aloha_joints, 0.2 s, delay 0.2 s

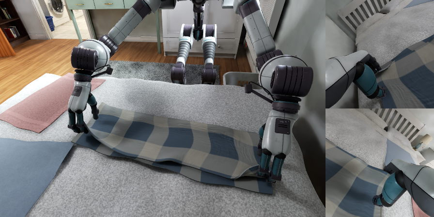R joints 80 41 -29 91 35 -75 28, 900 -364 44, 0 0 -100, 100 -9 0, 60, tips 21 18 153, 30 98 154, 6 98 155. L joints 85 23 -20 78 27 -77 8, 979 273 48, 0 0 -100, -100 9 0, 60, tips 21 -17 153, 30 -98 154, 6 -98 154. Torso joints 185. Camera 1357 73 544, -75 -20 -63, -22 97 -5
[1.477, 0.399, -0.345, 1.353, 0.477, -1.336, 0.145, 0.51, 0.021, -0.017, 0.153, 0.030, -0.098, 0.154, 0.006, -0.098, 0.154, 1.392, 0.723, -0.505, 1.584, 0.613, -1.310, 0.487, 0.50, 0.021, 0.018, 0.153, 0.030, 0.098, 0.154, 0.006, 0.098, 0.155, 0.185]

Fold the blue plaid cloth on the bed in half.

[1.503, 0.403, -0.341, 1.374, 0.485, -1.382, 0.149, 0.51, 0.021, -0.017, 0.153, 0.030, -0.098, 0.154, 0.006, -0.099, 0.154, 1.420, 0.728, -0.496, 1.604, 0.629, -1.355, 0.485, 0.51, 0.021, 0.017, 0.153, 0.030, 0.099, 0.155, 0.006, 0.098, 0.155, 0.185]
